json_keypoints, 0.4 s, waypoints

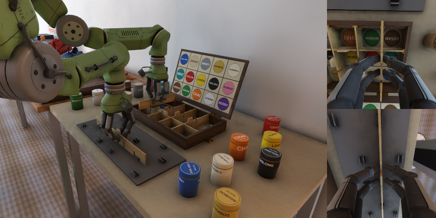R 301 -52 817, -1 0 -100, -100 2 1, 10, tips 18 -12 146, 18 14 147, -18 13 147, -18 -13 147. L 550 56 850, -4 -1 -100, 3 100 -1, 0, tips 19 7 146, 18 -7 147, -18 -7 146, -18 8 146. Base. Camera -14 -642 1189, 60 70 -39, 76 -65 1
{"right": {"points": [302.0, -51.4, 936.8, 316.0, -52.1, 816.7, 286.1, -51.5, 816.9], "thumb": [18.5, -12.5, 146.5], "index": [18.4, 13.5, 146.5], "middle": [-18.4, 13.1, 146.5], "ring": [-18.4, -13.4, 146.6]}, "left": {"points": [554.9, 57.7, 970.1, 550.7, 66.2, 850.0, 550.2, 46.3, 850.3], "thumb": [18.5, 7.0, 146.4], "index": [18.4, -6.8, 146.7], "middle": [-18.4, -6.6, 146.4], "ring": [-18.4, 7.6, 145.9]}, "base": [0.0, 0.0, 0.000]}

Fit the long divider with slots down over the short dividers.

{"right": {"points": [301.6, -51.3, 932.4, 311.1, -51.6, 812.3, 291.1, -51.2, 812.4], "thumb": [18.5, -4.7, 146.5], "index": [18.4, 6.0, 146.6], "middle": [-18.4, 5.7, 146.6], "ring": [-18.4, -5.9, 146.6]}, "left": {"points": [557.3, 57.1, 963.9, 553.3, 65.6, 843.8, 552.7, 45.6, 844.1], "thumb": [18.5, -10.9, 136.5], "index": [18.4, 21.2, 129.7], "middle": [-18.4, 15.4, 134.4], "ring": [-18.4, -12.4, 135.9]}, "base": [-0.2, 0.0, 0.000]}
